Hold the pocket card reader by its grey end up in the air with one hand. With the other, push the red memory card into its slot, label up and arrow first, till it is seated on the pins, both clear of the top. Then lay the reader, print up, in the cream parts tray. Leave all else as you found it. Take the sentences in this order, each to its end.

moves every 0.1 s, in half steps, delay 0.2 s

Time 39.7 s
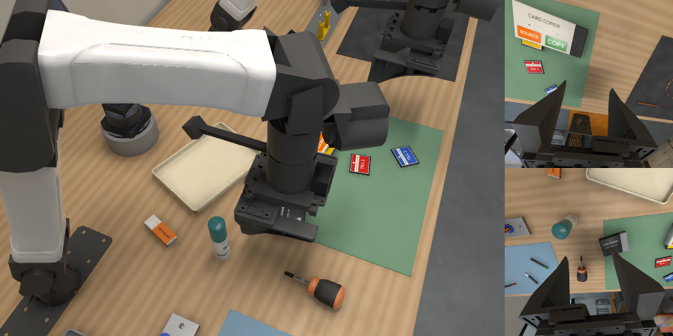C553 R495629327499600500541500591075 L550629398499600500541501591075

hold
R501502502500496500500
R505504506498490501500
R508506507497480503500
R512510510496470505500
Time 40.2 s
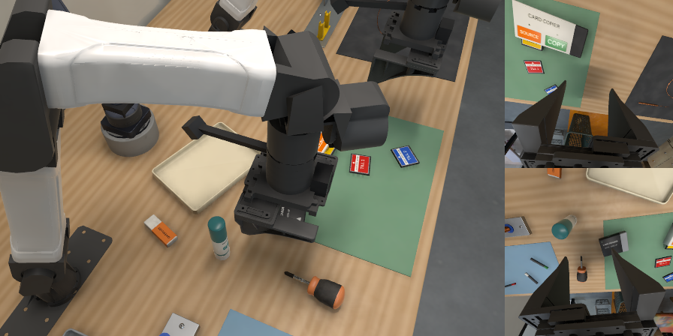C553 R495629327499600500541500591075 L550629398499600500541501591075

R513512512496462507500
R514512515496456507500
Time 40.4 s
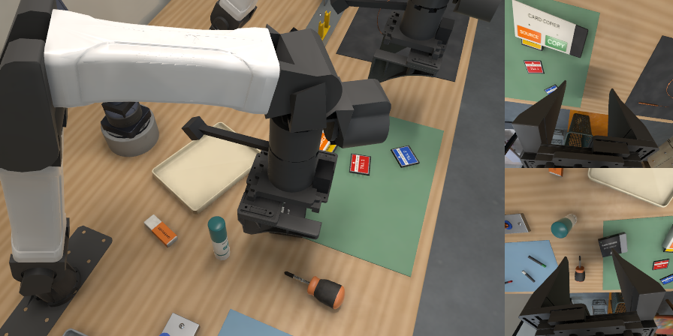C553 R496629327498600499535501594075 L550629398499600500541501591075

R514512517496452507500
R514514517496452507500
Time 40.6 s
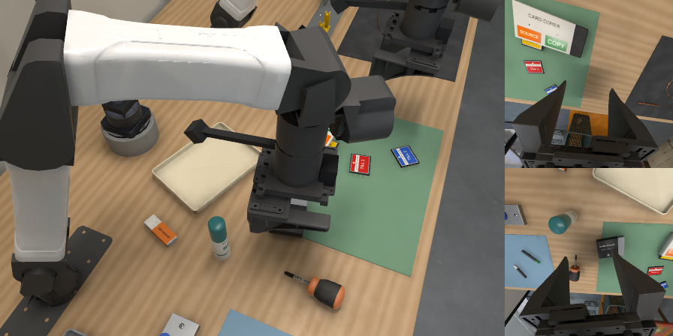C553 R497630328497600498525503597075 L550629398499600500541501591075

R514514515496452507500
R516516515495452509500
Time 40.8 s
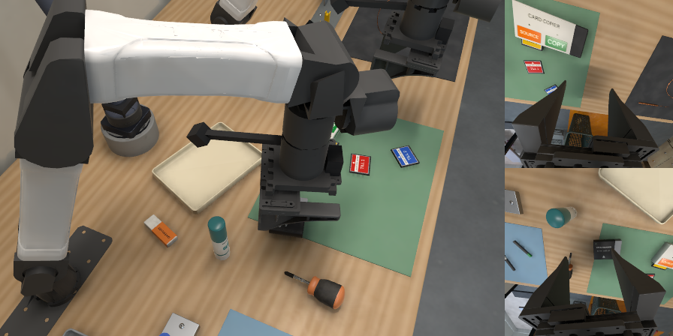C553 R498631330495600497511504599075 L550629398499600500541501591075

R516514515495452509500
R516514515495452509500
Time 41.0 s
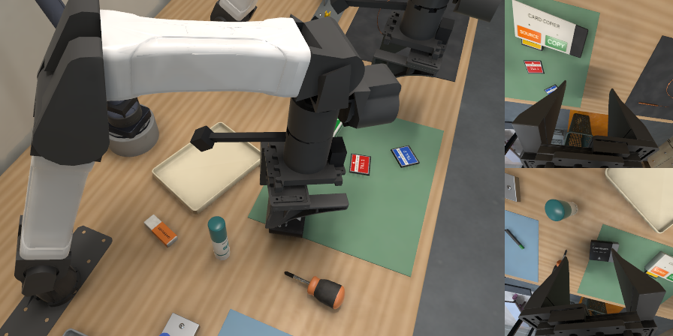C553 R499632331494600495497505600075 L550629398499600500541501591075

R514514515495452509500
R514516517496452507500
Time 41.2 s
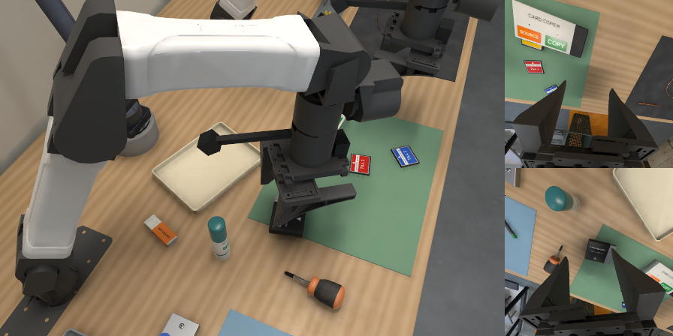C553 R501633333493600493483506598075 L550629398499600500541501591075

R514516517496452507500
R512514514495450509500
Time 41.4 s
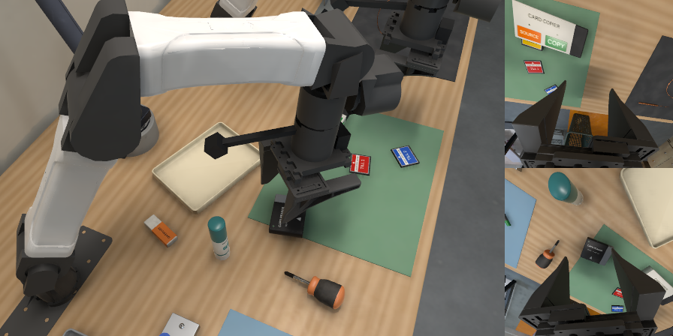C553 R502634334492599491470506595075 L550629398499600500541501591075

R514514515495450509500
R516514515495452509500
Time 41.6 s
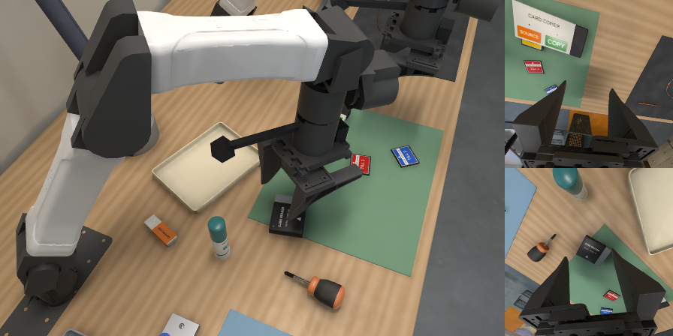C553 R503635335492599489457506590075 L550629398499600500541501591075

R516514515495452509500
R516514515495452509500
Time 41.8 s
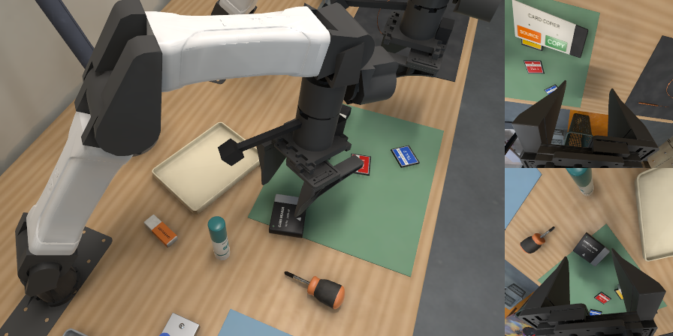C553 R504636336491599487444506583075 L550629398499600500541501591075

R514514515496452507500
R514514515494452506500
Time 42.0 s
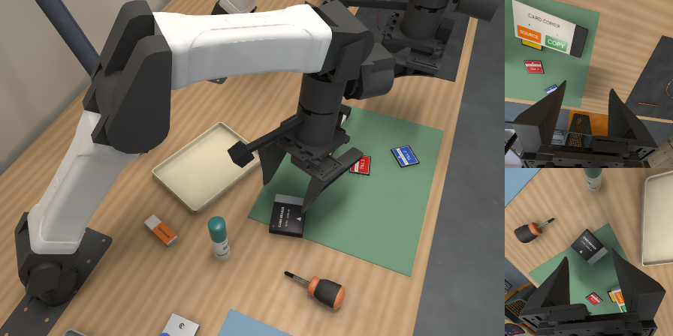C553 R505637338491598485433505574075 L550629398499600500541501591075

R518514516494450506500
R521516519496450505500
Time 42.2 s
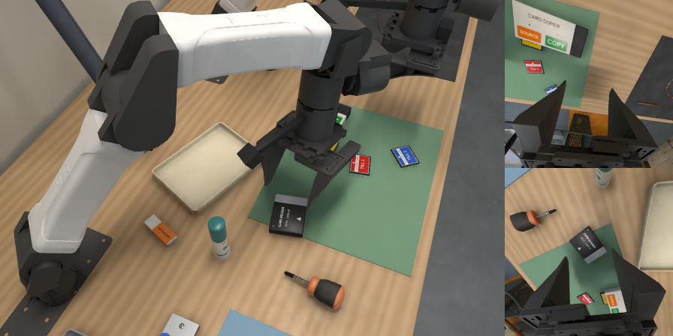C553 R506638339492598483424505564075 L550629398499600500541501591075

R522516517496454505500
R520516517496456505500
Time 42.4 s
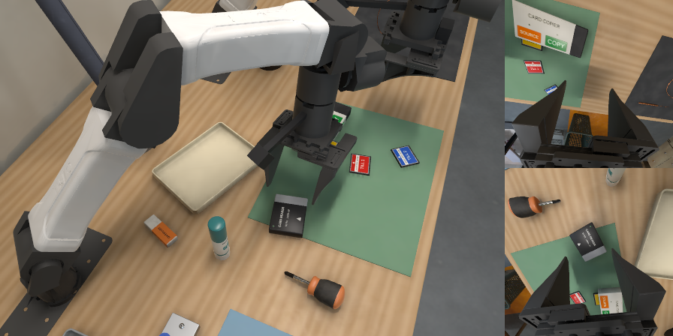C553 R508639340493598480415504552075 L550629398499600500541501591075

R517514513496462505500
R514510510497472503500
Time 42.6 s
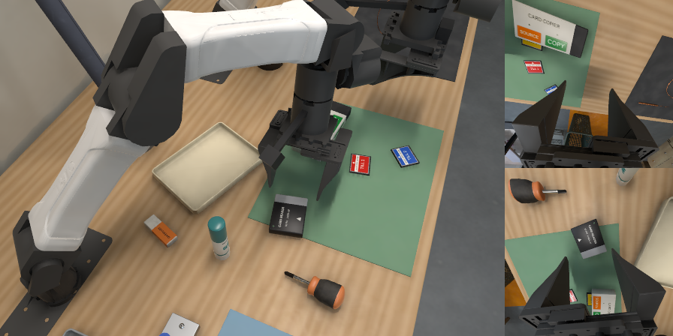C553 R509640342494598479409503541075 L550629398499600500541501591075

R512508508498482501500
hold
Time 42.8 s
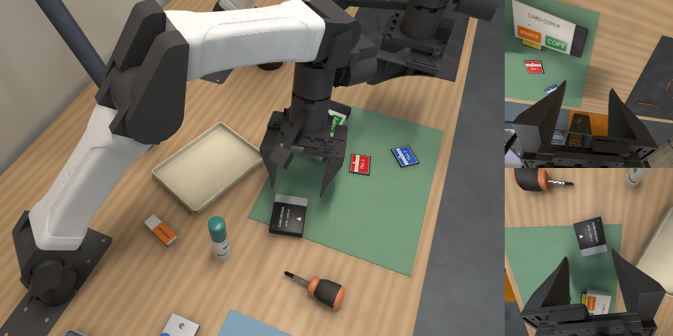C553 R510641343494597477405502531075 L550629398499600500541501591075

hold
hold
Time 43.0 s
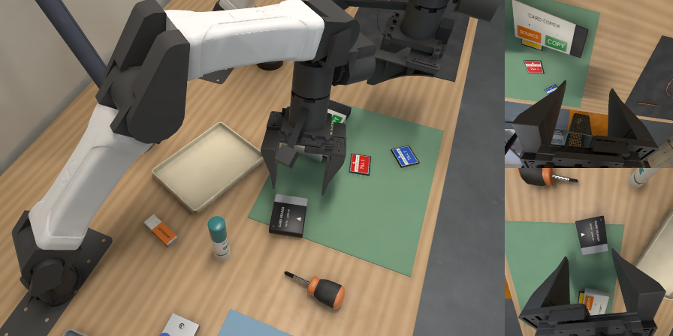C553 R511641343495597477404501527075 L550629398499600500541501591075

R498504506501498498500
R493504510503500497500
R486512510503502497500
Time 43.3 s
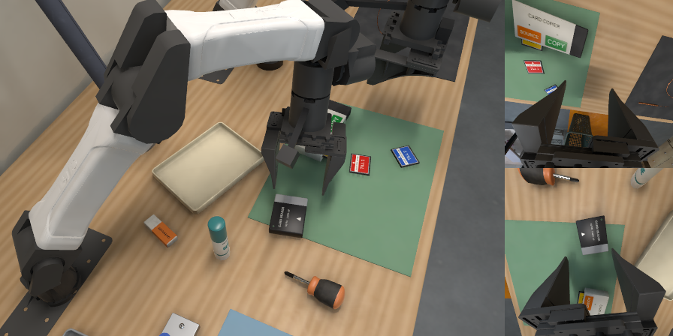C553 R511641343495597477404501526075 L550629398499600500541501591075

R484520510
R487532509502502501500
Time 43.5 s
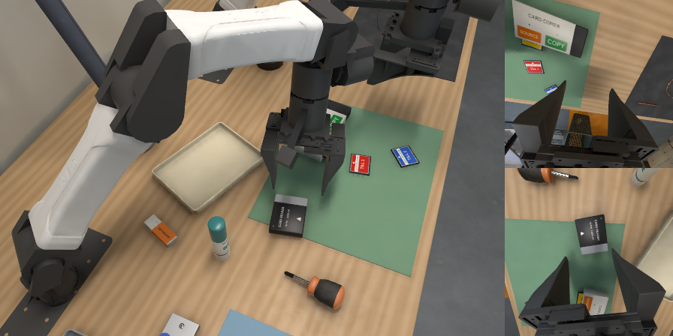C553 R510642344495597477403501526075 L550629398499600500541501591075

R489546507501502502500
R493544504
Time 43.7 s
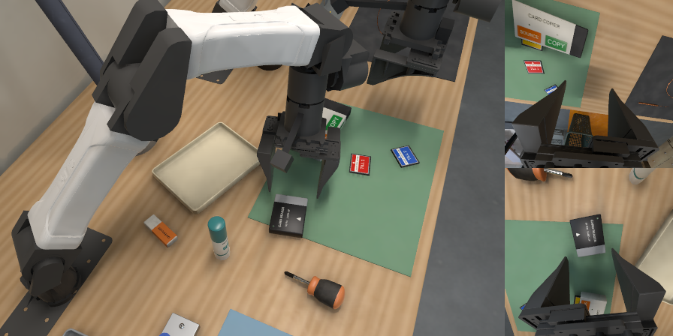C553 R509645344495597477404501527075 L550629398499600500541501591075

R493542502499502502500
R493534502
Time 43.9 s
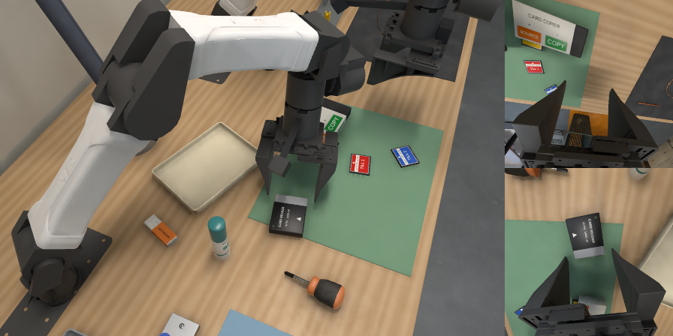C553 R508648345494597477404501527075 L550629398499600500541501591075

R493528502
hold
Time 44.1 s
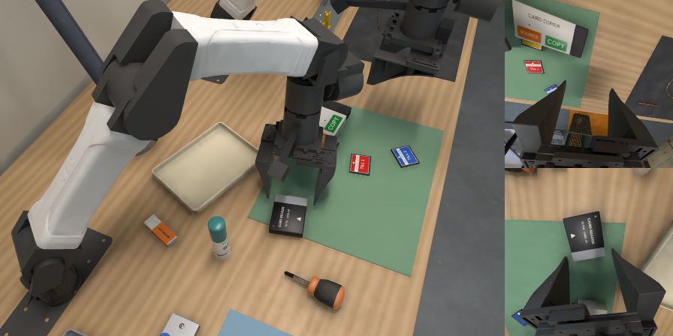C553 R508651345495597477404501528075 L550629398499600500541501591075

hold
hold
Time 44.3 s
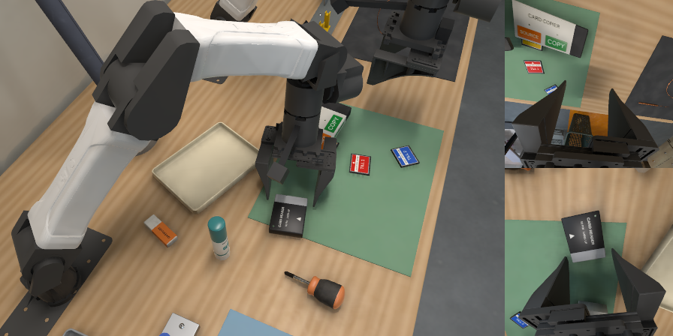C553 R508652345495597478404501528075 L550629398499600500541501591075

R495514503499500504460
R495514503499500504460
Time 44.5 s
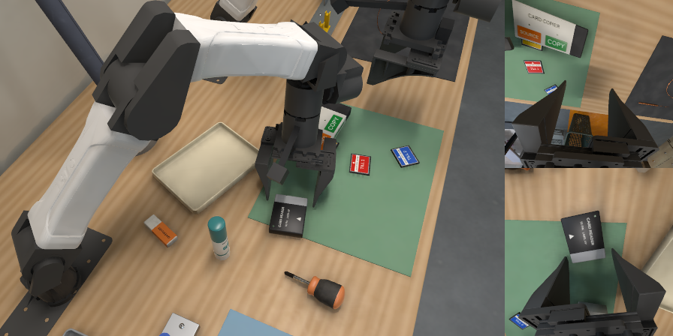C553 R508652345495597477404501528075 L550629398499600500541501591075

R495514503499500502460
R497512503499500502490
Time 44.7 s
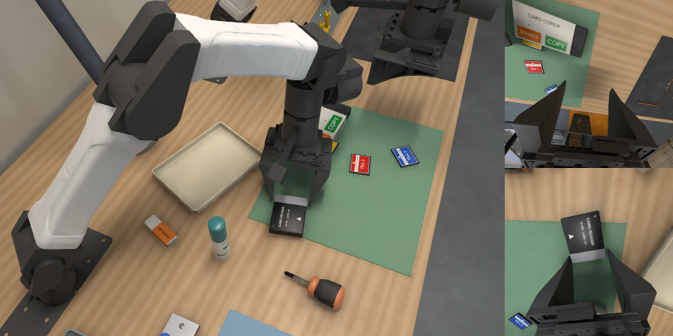C553 R508652345494597477404501528054 L550629398499600500541501591075

R497510503499500502490
R503488505501498498490
R508464509502494494500
R508444509502488492500
R505432506500484492500
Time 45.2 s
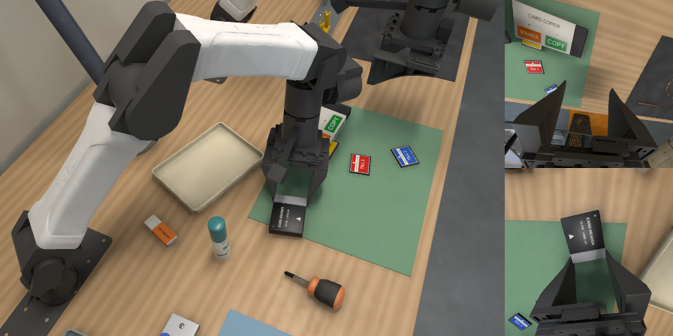C553 R508652345494597477404501528054 L550629398499600500541501591075

R493430504498476493500
R483436507495468494500
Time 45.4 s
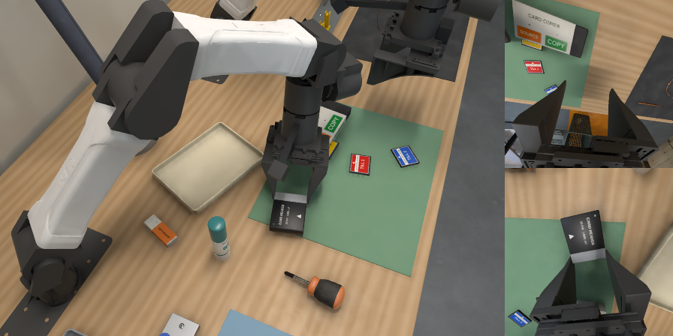C553 R508650345495597477403501525054 L550629398499600500541501591075

R479446514495462494500
R474458515495456494500
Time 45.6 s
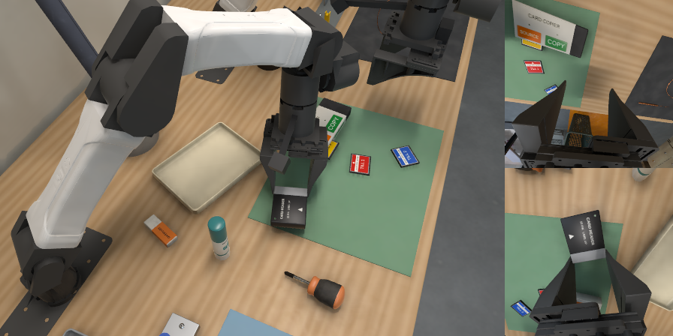C553 R508645346498597477402502520054 L550629398499600500541501591075

R477468514495454494500
R477470514494454492500
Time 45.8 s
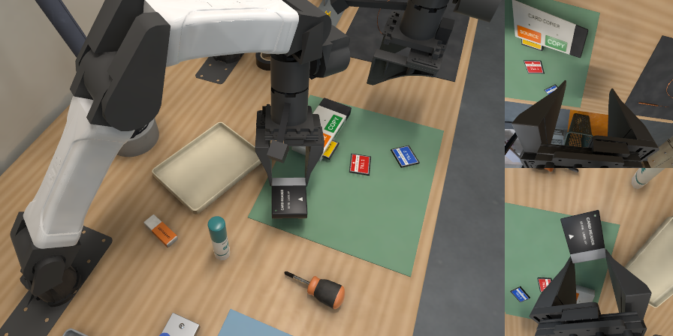C553 R506641347502597476401504509054 L550629398499600500541501591075

R481470515494454492500
R480468517494452492500
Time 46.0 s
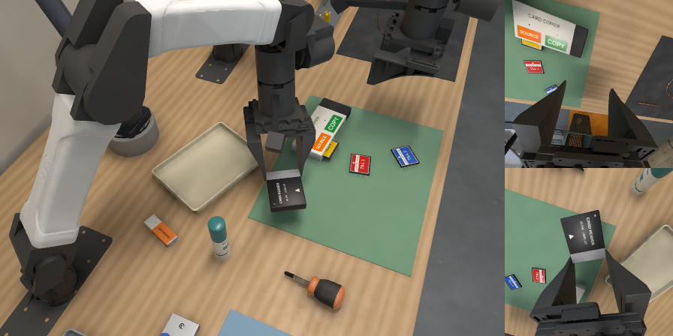C553 R504638348506597475400505496054 L550629398499600500541501591075

R480468517496452493500
R481470515496452493500
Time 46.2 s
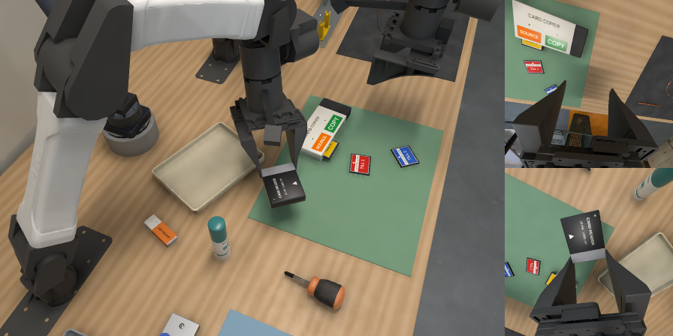C553 R502637350510596475402506483054 L550629398499600500541501591075

R483472514496456493500
R485474514496460493500
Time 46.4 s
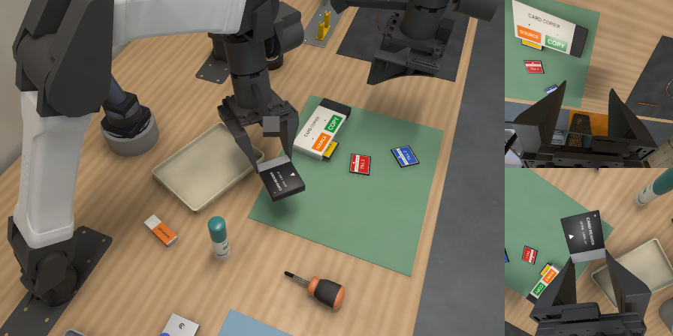C553 R500635351515596475405507470054 L550629398499600500541501591075

R488476511496468493500
R491480508498476493500
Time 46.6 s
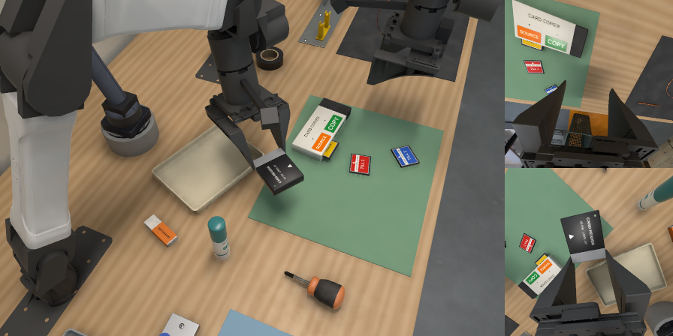C553 R499633353519595477410508457054 L550629398499600500541501591075

hold
hold
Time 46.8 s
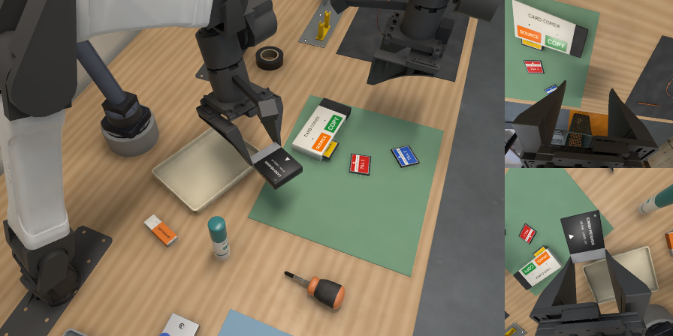C553 R497632354523595478415508448054 L550629398499600500541501591075

R502490501499496496500
hold
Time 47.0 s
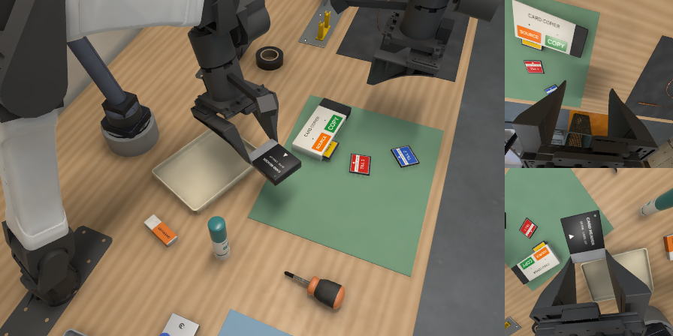C553 R497631354524595479417509444054 L550629398499600500541501591075

L499502498500500500486
L499508483
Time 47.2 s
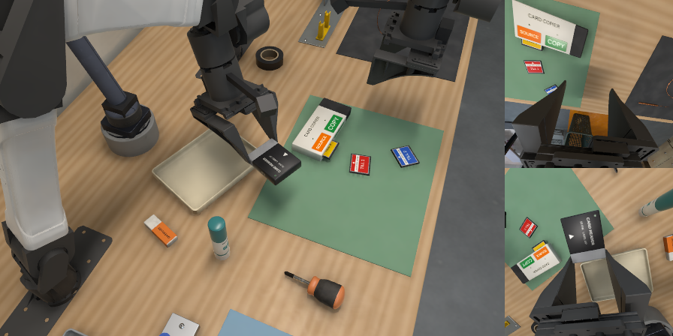C553 R497631354524595479418509444054 L550629398499600500541501591075

L498516466498496501487
L490526443498492501500
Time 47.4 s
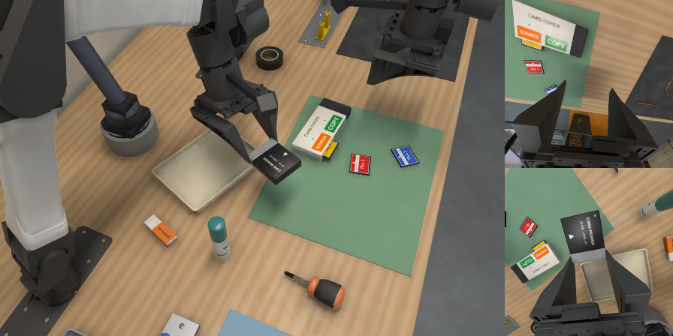C553 R497631354524595479418509444054 L550629398500600500541501591073

L484534422498488501500
L478542406499486504500
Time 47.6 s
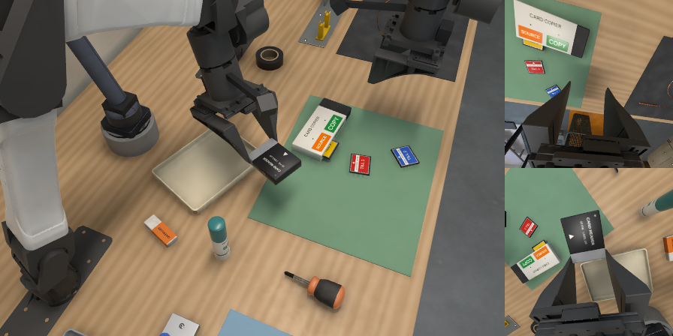C553 R497631354524595479418509444054 L550629396499600499540501592060

L476548394499484504500
L475552390499484504500
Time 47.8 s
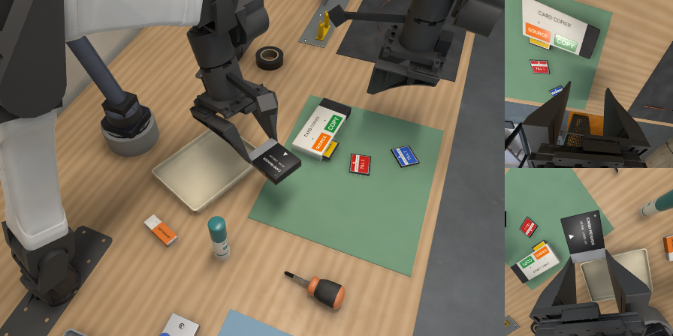C553 R497631354524595479418509444054 L549632391499600499537501593060

L476550394499484504500
L477544410499486504500
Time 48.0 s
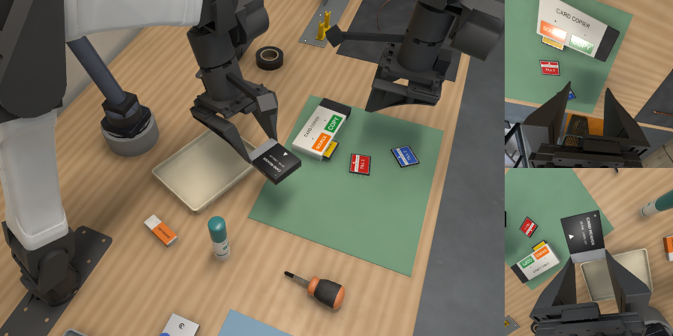C553 R497631354524595479418509444054 L547636382498600499533502594060

L478536427499488504500
L483526447501492504500
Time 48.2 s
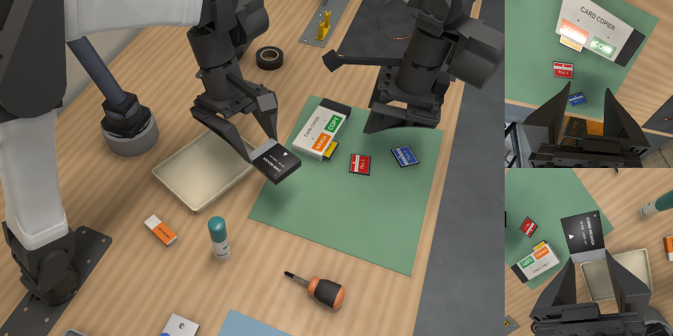C553 R497631354524595479418509444054 L545640374497600499529502596060

L489520461501494504500
hold
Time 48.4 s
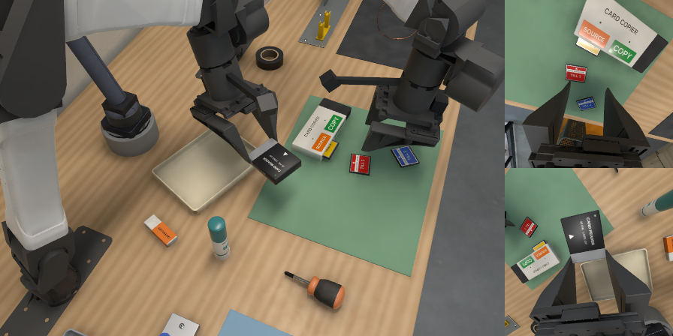C553 R497631354524595479418509444054 L543643368496600499525502597060

L495508488499498502500
hold
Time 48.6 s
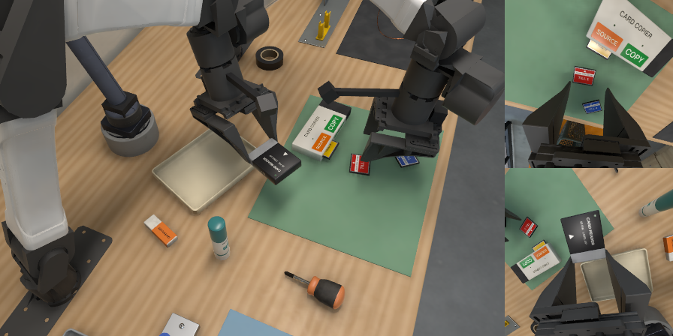C553 R497631354524595479418509444054 L542644364495600498523503597060

L495506494
L495508496
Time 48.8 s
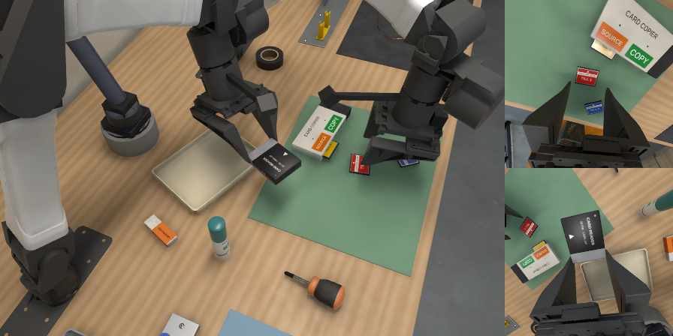C553 R497631354524595479418509444054 L542644363496600498523503597060

L491518495501500502500
L489530497
L488542498503500503500
L491550502504500501500
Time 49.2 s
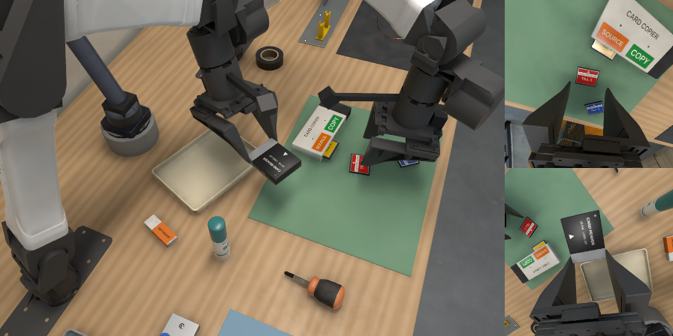C553 R497631354524595479418509444054 L542645363496600498523503597060

L494548498
L496544499
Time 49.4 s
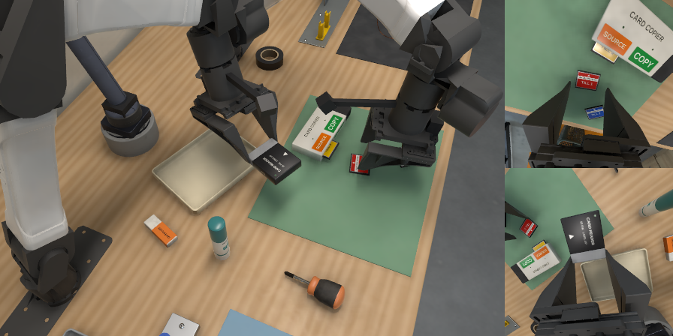C553 R497631354524595479418509444054 L541648363495600499523502597060

L496536499
L496530499
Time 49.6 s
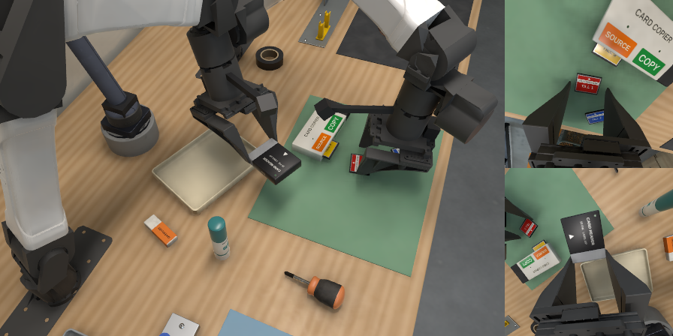C553 R497631354524595479418509444054 L541651363496600499523502597060

hold
hold
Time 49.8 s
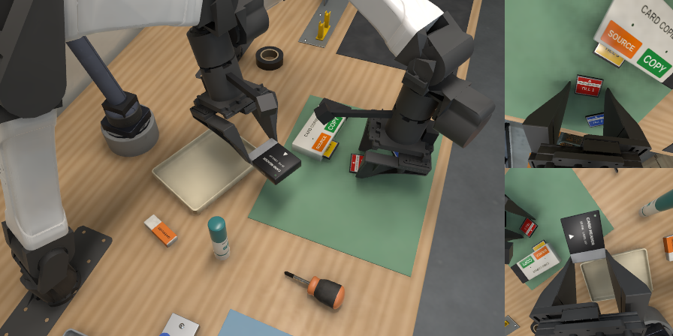C553 R497631354524595479418509444054 L541653362496600498523502597060

L496518501504500501460
L496518501504500501460
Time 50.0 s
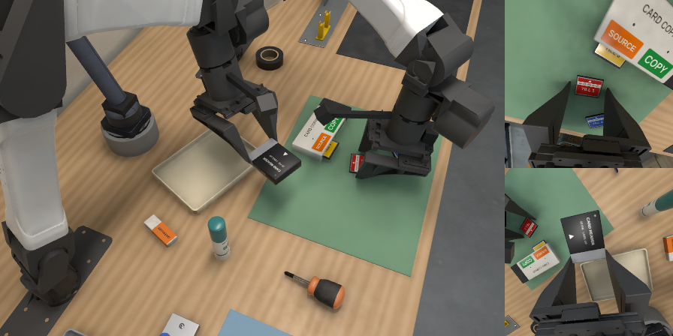C553 R497631354524595479418509444054 L541653362496600498523503597060

L496518501504498501460
L498518501504498501490
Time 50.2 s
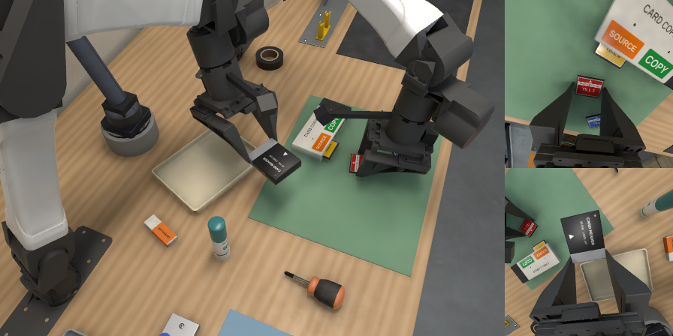C553 R497631354524595479418509444054 L541653362496600498523503597042

L497516503504498501490
L502494501500494500490
L504474495496488499500
L496476484498482501500
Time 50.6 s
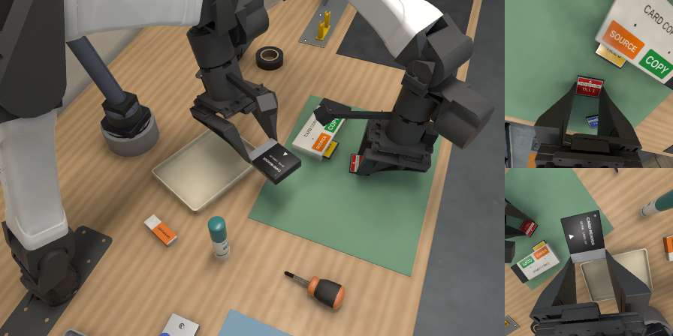C553 R497631354524595479418509444054 L541653362496600498523503597042

L491482474499474502500
L494486465498466501500
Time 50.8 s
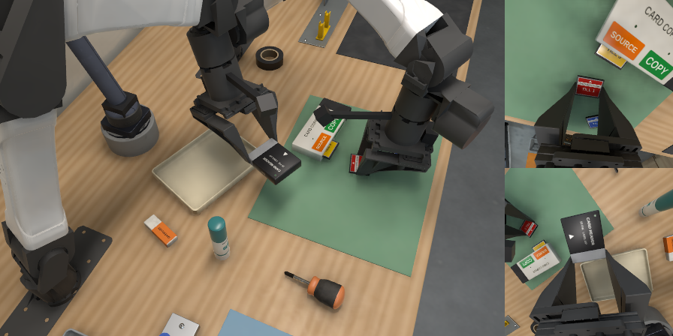C553 R497631354524595479418509444054 L541653362495600498520502598042

L493494460498460501500
L491502460499458504500
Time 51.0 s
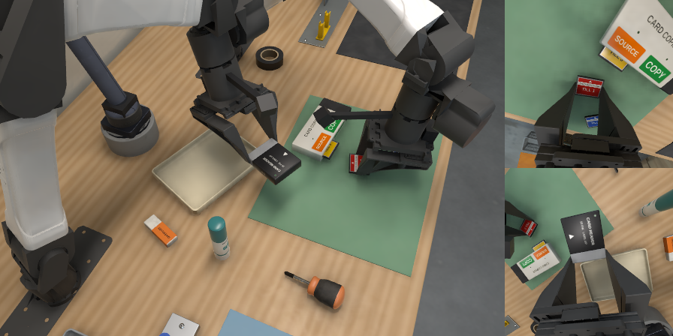C553 R497631354524595479418509444054 L540651361495600498514502599042

L491506460499456504500
L491498462497454503500
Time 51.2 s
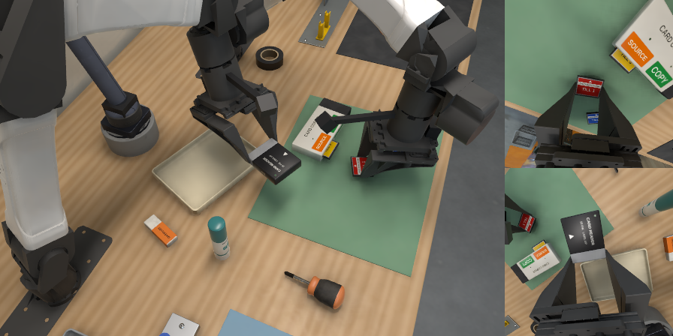C553 R497631354524595479418509444054 L541650358496600496502504600042

L490490464497454503500
L490488464496454501500
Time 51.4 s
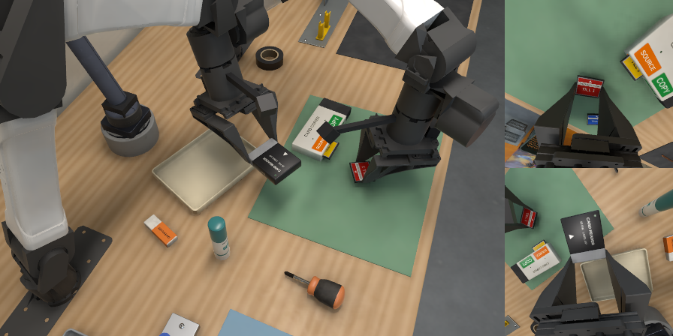C553 R497631354524595479418509444054 L540650355496600495490504599042

L492490464496454501500
L493494467496460501500
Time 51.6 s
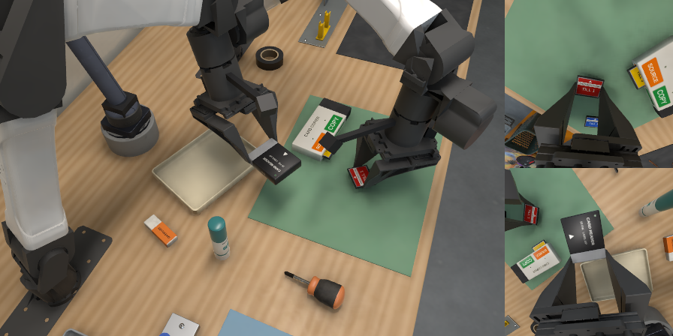C553 R497631354524595479418509444054 L539649352496600494476504597042

L494498471496466501500
L493516481498476501500
